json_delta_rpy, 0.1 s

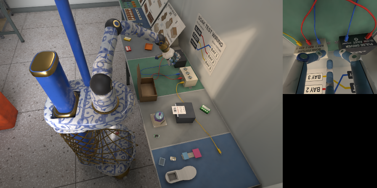R 543 404 928, 54 8 -84, 36 88 32, 25, tips 0 -21 146, 18 10 146, -18 10 146. Base. Camera 208 -567 1808, 6 60 -80, 100 -5 4

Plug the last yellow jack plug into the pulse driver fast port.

{"arm": {"position": {"x": 4.4, "y": -25.9, "z": 3.3}, "rotation": {"roll": 0.5, "pitch": 1.1, "yaw": -0.9}}}
